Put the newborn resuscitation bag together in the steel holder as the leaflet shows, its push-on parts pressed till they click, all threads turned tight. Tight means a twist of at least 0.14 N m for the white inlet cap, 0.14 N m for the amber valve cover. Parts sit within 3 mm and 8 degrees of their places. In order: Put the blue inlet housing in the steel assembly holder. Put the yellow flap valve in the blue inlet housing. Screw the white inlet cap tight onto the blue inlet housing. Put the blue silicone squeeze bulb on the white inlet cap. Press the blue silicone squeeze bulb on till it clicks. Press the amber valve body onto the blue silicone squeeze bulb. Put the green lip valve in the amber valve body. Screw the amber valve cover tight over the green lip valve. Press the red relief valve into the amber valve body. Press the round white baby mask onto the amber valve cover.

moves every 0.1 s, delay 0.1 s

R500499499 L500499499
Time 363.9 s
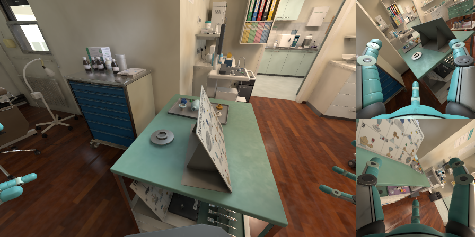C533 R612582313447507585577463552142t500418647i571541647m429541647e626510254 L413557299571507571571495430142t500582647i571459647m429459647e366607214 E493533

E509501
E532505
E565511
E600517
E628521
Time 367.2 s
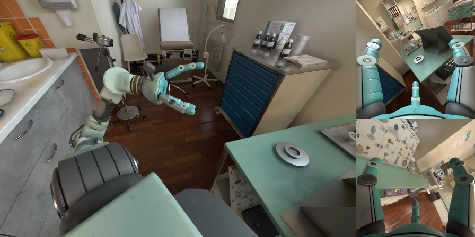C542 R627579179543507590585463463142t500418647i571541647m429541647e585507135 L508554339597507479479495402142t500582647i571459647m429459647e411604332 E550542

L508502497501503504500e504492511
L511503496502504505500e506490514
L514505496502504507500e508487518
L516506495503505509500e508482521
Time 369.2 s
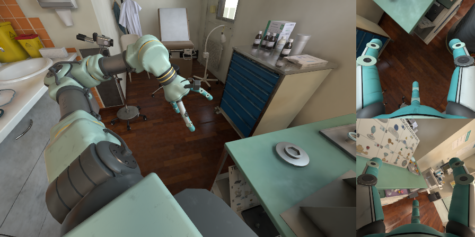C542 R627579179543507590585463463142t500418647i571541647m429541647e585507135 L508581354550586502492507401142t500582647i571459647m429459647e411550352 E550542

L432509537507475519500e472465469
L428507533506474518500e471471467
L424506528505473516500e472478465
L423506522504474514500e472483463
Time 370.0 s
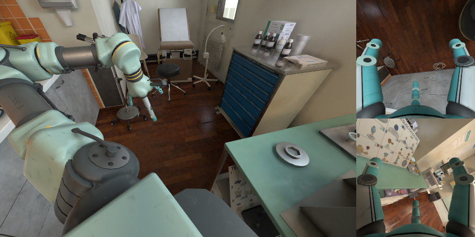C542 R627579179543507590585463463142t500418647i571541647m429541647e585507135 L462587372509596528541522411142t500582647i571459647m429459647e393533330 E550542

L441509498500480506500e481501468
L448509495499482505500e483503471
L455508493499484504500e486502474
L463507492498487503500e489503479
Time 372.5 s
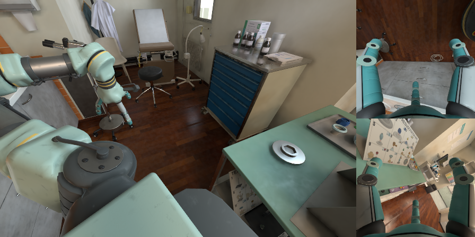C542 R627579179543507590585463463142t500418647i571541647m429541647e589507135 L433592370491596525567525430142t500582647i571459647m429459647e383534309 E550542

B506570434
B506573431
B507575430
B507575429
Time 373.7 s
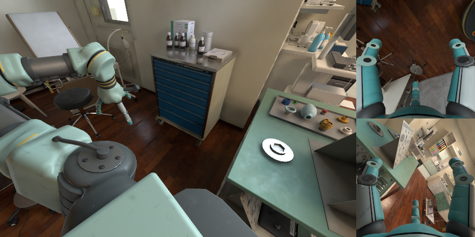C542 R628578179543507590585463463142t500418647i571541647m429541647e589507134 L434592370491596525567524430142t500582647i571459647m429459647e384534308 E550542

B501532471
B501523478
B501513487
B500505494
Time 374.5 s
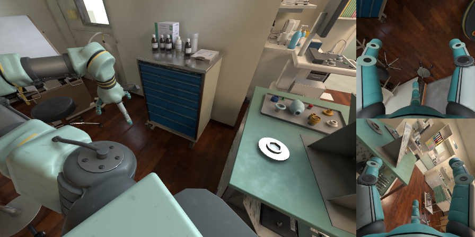C542 R627579179543507590585464463142t500418647i571541647m429541647e585507137 L433591370491596526567525430142t500582647i571459647m429459647e382534313 E550542

B495525468
B494530461
B493535455
B493539449
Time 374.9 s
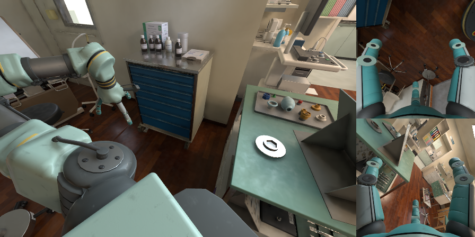C542 R627579179543507590585463463142t500418647i571541647m429541647e588507136 L433592370491596525567525430142t500582647i571459647m429459647e383534310 E550542

B493544443
B492548437
B491553432
B491556427
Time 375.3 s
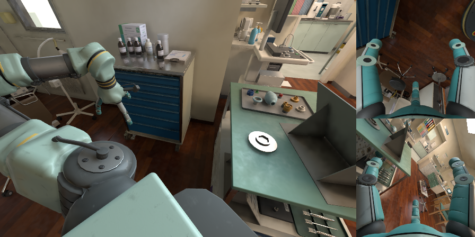C542 R627579179543507590585463463142t500418647i571541647m429541647e589507136 L433592370491596525567525430142t500582647i571459647m429459647e382534309 E550542

B491559423
B491562420
B490565417
B490567413
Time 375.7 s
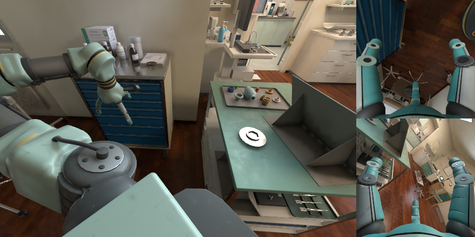C542 R627579179543507590585463463142t500418647i571541647m429541647e591507137 L433592370491596525567525430142t500582647i571459647m429459647e383534308 E550542

B490568411
B491570410
B490571409
B490571408
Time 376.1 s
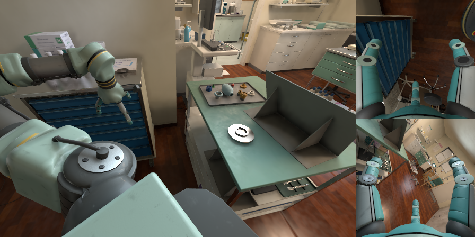C542 R627579179543507590585463463142t500418647i571541647m429541647e591507137 L433592370491596525567525430142t500582647i571459647m429459647e383534308 E550542

B490571407
B490571408
B490570409
B490569411
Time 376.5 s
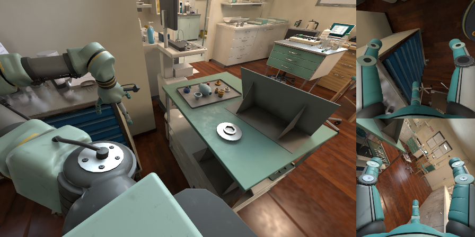C542 R627579179543507590585463463142t500418647i571541647m429541647e591507137 L433592370491596525567525430142t500582647i571459647m429459647e383534307 E550542

B491567413
B491565416
B491562420
B490560423
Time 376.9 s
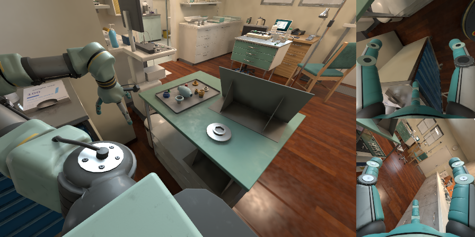C542 R627579179543507590585463463142t500418647i571541647m429541647e591507136 L433592370491596525567525430142t500582647i571459647m429459647e384534308 E550542

B491556427
B491553432
B492548437
B492544442
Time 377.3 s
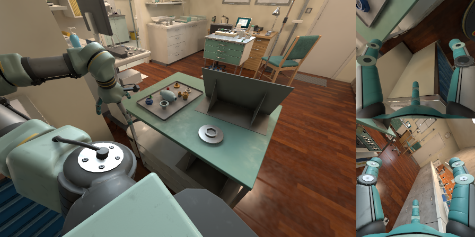C542 R627579179543507590585463463142t500418647i571541647m429541647e590507136 L433592370491596525567525430142t500582647i571459647m429459647e384534309 E550542

B493540448
B494536454
B495531460
B495525467
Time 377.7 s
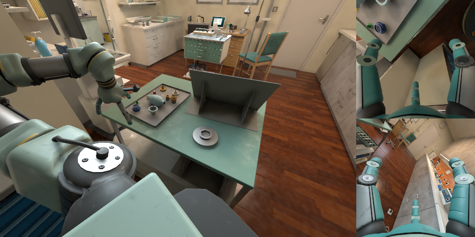C542 R627578179543507590585463463142t500418647i571541647m429541647e588507135 L433592370491596525567524430142t500582647i571459647m429459647e383534310 E550542

B496520474
B497514481
B498509488
hold
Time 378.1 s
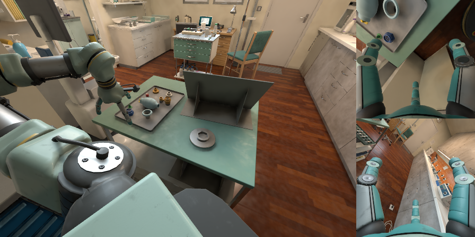C542 R628578179543507590585463463142t500418647i571541647m429541647e587507135 L434592370491596525567524430142t500582647i571459647m429459647e383534312 E550542

hold
hold
B501504500
B504513499
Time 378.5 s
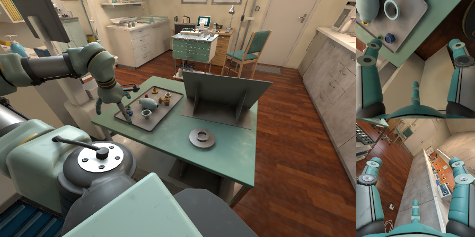C542 R627579179543507590585463463142t500418647i571541647m429541647e585507135 L433592370491596525567525430142t500582647i571459647m429459647e383534313 E550542

B509527499
B513541498
B517552498
B519559498
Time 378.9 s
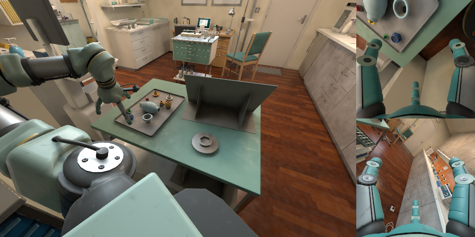C542 R627579180543507590585463463142t500418647i571541647m429541647e586507135 L432591371491596526567525430142t500582647i571459647m429459647e383534312 E550542

B520561498
B519559498
B517553498
B514544499
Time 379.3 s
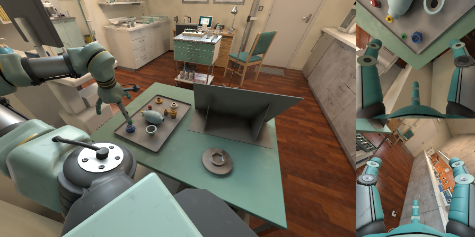C542 R627578179543508590585463463142t500418647i571541647m429541647e587507132 L433592370491596525567524430142t500582647i571459647m429459647e384534309 E550542

B510531499
B506516499
hold
hold
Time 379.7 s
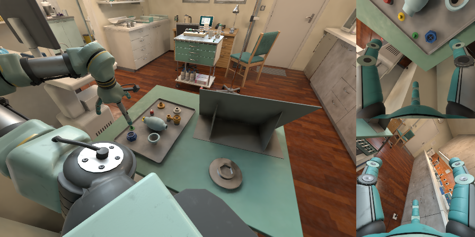C543 R628578178543508590585463463142t500418647i571541647m429541647e586507133 L434593369491596525567524429142t500582647i571459647m429459647e384534310 E550542

hold
hold
hold
hold
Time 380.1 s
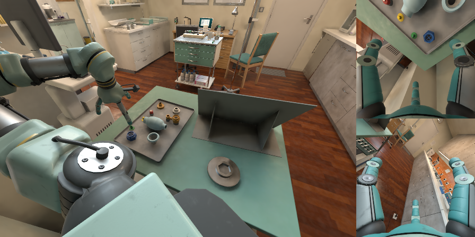C542 R627579179543507590585463463142t500418647i571541647m429541647e585507136 L433592370491596525567525430142t500582647i571459647m429459647e382534313 E550542

hold
hold
hold
hold
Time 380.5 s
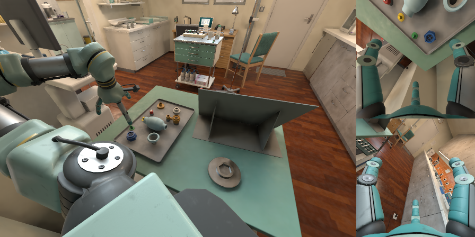C542 R627579179543507590585463463142t500418647i571541647m429541647e585507135 L433592370491596525567525430142t500582647i571459647m429459647e383534313 E550542

hold
L502505498501489497500t500498500i498501500m502501500
L505511496501478493500t500490500i491505500m509505500
L509521493501467490500t500488500i490506500m510506500
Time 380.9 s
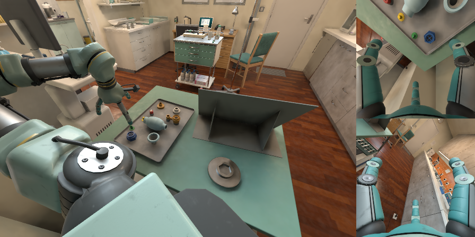C542 R627579179543507590585463463142t500418647i571541647m429541647e585507135 L434593370491596525570524433142t500581647i570460647m430460647e383534313 E550542

L510529493502461489500t500489500i490506500m510506500e498526509
L511539492502459488500t500492500i491505500m509505500
L511544493502460489500t500494500i490506500m510506500
L509542493501465490500t500495500i490506500m510506500
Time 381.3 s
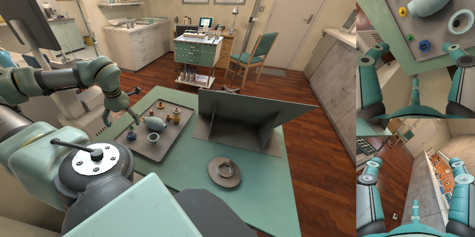C542 R627579179543507590585463463142t500418647i571541647m429541647e585507135 L437603367493597523593515468116t500567647i557467647m443467647e382541315 E550542

L507534495501473493500t500495500i490506500m510506500
L504521496500483495500t500494500i490506500m510506500
Lt500492500i490506500m510506500
Lt500491500i490506500m510506500
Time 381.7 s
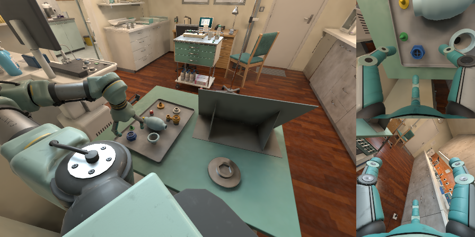C542 R627579179543507590585463463142t500418647i571541647m429541647e585507135 L439613366494597522600507496093t500560647i545474647m455474647e383547318 E550542

Lt500491500i490506500m510506500
Lt500491500i489506500m511506500
Lt500492500i490506500m510506500
Lt500489500i495503500m505503500
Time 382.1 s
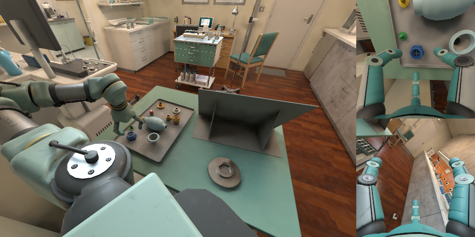C542 R627579179543507590585463463142t500418647i571541647m429541647e585507135 L439614366494597522600507497068t500549647i533481647m467481647e383548318 E550542

Lt500488500i496502500m504502500
Lt500488500
Lt500494498i490506497m510505497
Lt500497500i499500500m501500500
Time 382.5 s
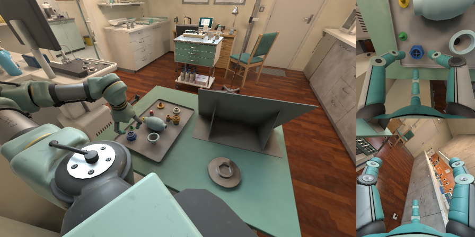C542 R627579179543507590585463463142t500418647i571541647m429541647e585507135 L439614366494597522600507497051t500535647i528484647m472484647e383548318 E550542

Lt500498500
Lm496498501
hold
hold
L497510501494499498500
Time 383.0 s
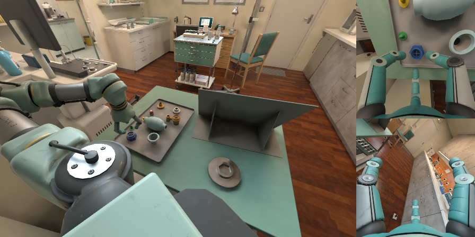C542 R627579179543507590585463463142t500418647i571541647m429541647e585507135 L439614366494597522600507497048t500533647i527484647m472484647e383548318 E550542

L495521503487499496500
L494529505483498495500e507510514
L494531506483499495500
L496528504488499496500
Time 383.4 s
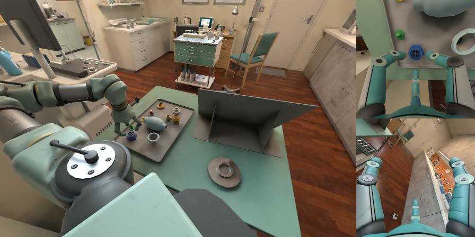C542 R627579179543507590585463463142t500418647i571541647m429541647e585507135 L438619366497599511600504498049t500533647i528484647m472484647e384549320 E550542

L497523502
L498515500497500499500
hold
hold
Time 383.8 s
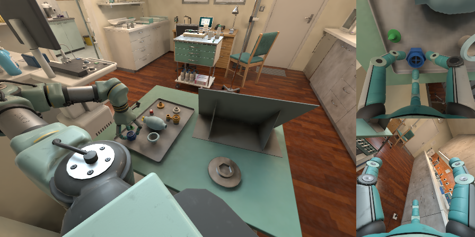C542 R627578179543507590585463463142t500418647i571541647m429541647e585506135 L438626367500600500600500498049t500533647i528484647m472484647e385551323 E550542

Lt500496500i496503500m504502500
Lt500495500i495503500m504503500
L500499499t500495500m504503500
Lt500495500i495503500m504503500
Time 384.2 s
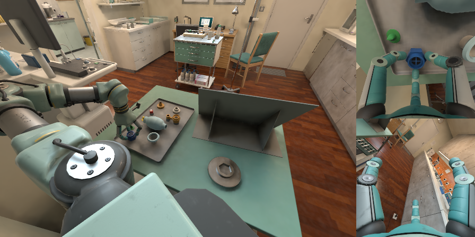C542 R627578179543507590585463463142t500418647i571541647m429541647e585506135 L437627367500600500600500498043t500530647i525485647m474485647e386551323 E550542

Lt500495500i495503500m505502500
Lt500495500i495503500m505502500
Lt500497499i496503498m504502499
Lt500494498i492505496m507505497
Lt500494497i491505495m508505496
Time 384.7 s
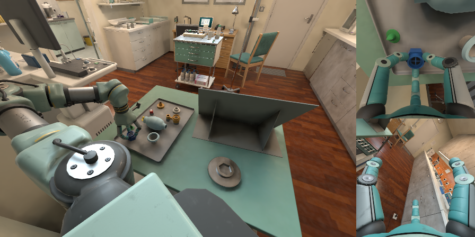C542 R627578179543507590585463463142t500418647i571541647m429541647e585506135 L438627367500600500600500498034t500525647i521488647m478487647e386551323 E550542

Lt500491497i489506496m511506496
Lt500490496i489506495m512506495
Li488507495m513507495
Lt500489496i486508494m514508494
hold
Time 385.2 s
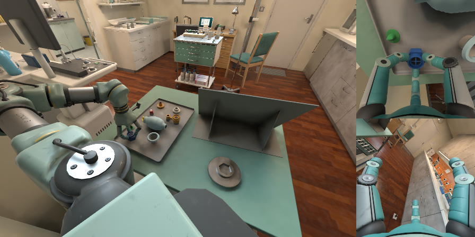C542 R627578179543507590585463463142t500418647i571541647m429541647e585506135 L438627367500600500600500498032t500524647i520488646m479488647e386551323 E550542

Lt500488495i484509493m515509493
L499491499t500487495i484509492m517510492
L500477499t500486494i483510492m518511491
L506463498500498500500t500485494i482510491m519511490e499494498
L519455496500495500500e503496506
L534455494500491500500t500483493i480511490m521512489
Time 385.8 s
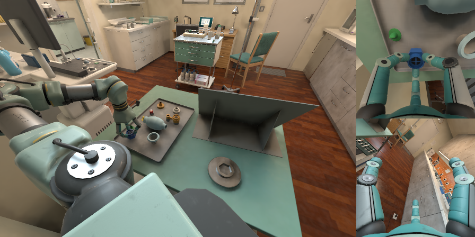C542 R627578179543507590585463463142t500418647i571541647m429541647e585506135 L438622367500600500600500498031t500524646i520488646m479488647e385549323 E550542

L549459492500488500500
L558464491500485500500
L562467489500484500500i480512489m521513488
L563469489500484500500
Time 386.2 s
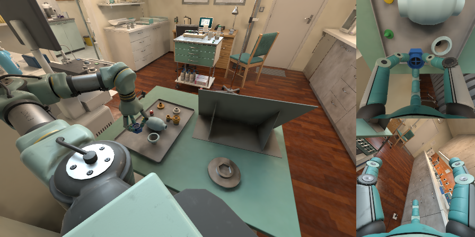C542 R627579179543507590585463463142t500418647i571541647m429541647e586507135 L451610365500600500600500510031t500524646i519488646m479488647e390550330 E550542

L563469488500484499500
L564471487500484499500
L564474484500483499500
L565480481500482500500
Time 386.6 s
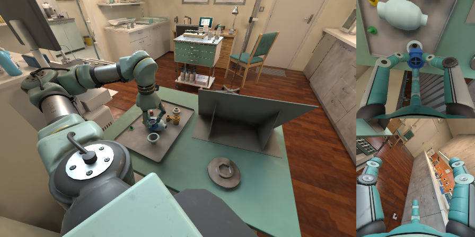C542 R627579179543507590585463463142t500418647i571541647m429541647e585507135 L471600361500600501596500527031t500524646i519488646m479488646e403552345 E550542

L565485478500482500500
L565491475500482500500
L564496472500482500500
Re500500501 L563503468499482500500e576507528
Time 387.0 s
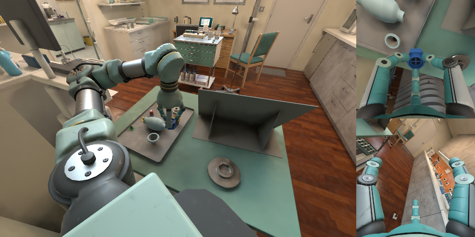C542 R627579179543507590585463463142t500418647i571541647m429541647e585507135 L492595354500600501589500546031t500524646i519488646m479488646e425554360 E550542

L561509466500482500500
L558515464500482500500
L555520462500483500500
L553525460500483499500
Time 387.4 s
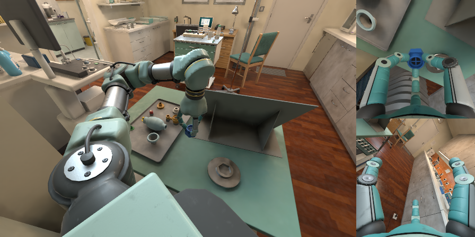C542 R627579179543507590585463463142t500418647i571541647m429541647e585507135 L512597344499600501578500562031t500524646i519488646m479488646e449556367 E550542

L551527460500484499500
L550528459500484499500
L550528459500484500500
L546527462500485500500e563520487
